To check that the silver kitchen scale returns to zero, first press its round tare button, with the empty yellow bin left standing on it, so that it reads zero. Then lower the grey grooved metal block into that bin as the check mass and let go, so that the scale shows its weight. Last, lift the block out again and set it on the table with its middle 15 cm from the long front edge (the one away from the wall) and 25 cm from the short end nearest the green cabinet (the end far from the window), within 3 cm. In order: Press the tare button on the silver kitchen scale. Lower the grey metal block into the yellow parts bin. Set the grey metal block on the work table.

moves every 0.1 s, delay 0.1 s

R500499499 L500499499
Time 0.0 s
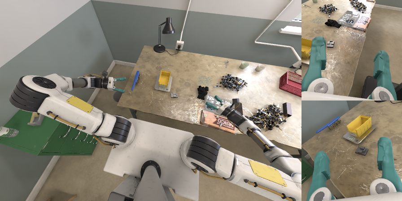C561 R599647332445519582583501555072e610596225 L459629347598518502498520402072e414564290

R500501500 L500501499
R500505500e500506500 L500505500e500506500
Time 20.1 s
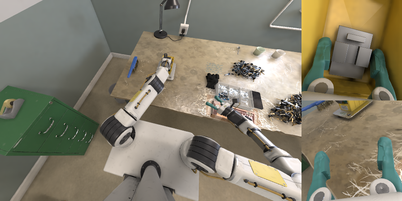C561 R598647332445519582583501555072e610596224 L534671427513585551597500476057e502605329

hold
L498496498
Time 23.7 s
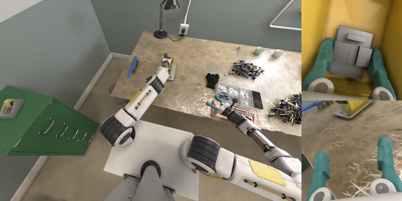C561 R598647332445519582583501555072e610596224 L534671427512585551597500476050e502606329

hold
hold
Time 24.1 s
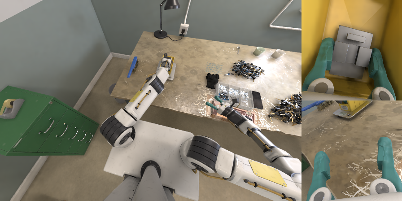C561 R598647332445519582583501555072e610596224 L534671427512585551597500476050e502606329

L498488498
L499477498
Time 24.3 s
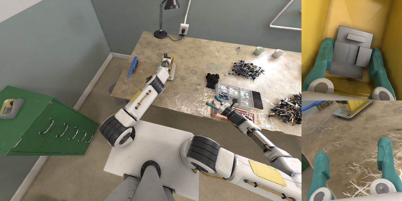C561 R598647332445519582583501555072e610596224 L533670426512585551597501476050e502604328

L499467497
L497456495
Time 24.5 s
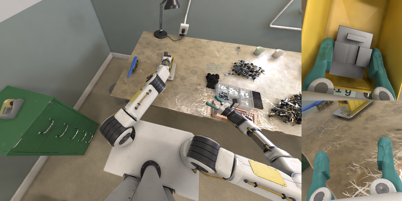C561 R598647332445519582583501555072e610596224 L533664426512585551597500476050e503600327

L495452493
L484457485e501456485
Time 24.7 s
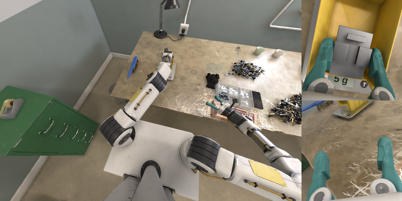C561 R598647332445519582583501555072e610596224 L533654425513585551597500476050e504593324

L472469476e498449479
L464485468e494450477
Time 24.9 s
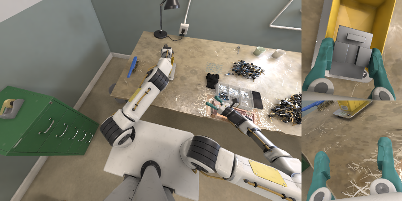C561 R598647332445519582583501555072e610596224 L527648420513585552597500476050e504582320

L460498465
L459507464
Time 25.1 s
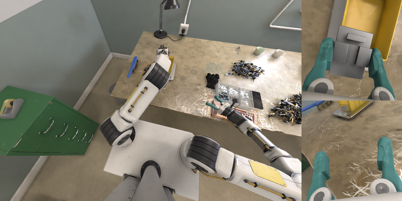C561 R598647332445519582583501555072e610596224 L520648414513585552597500476050e502572315

L460512465
L460515466
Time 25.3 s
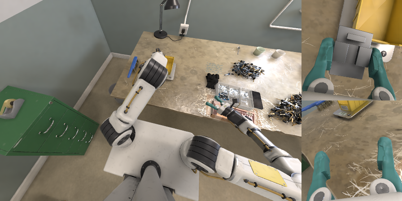C561 R598647332445519582583501555072e610596224 L512650406513585552597500476050e498566313

L460518466
L460520467
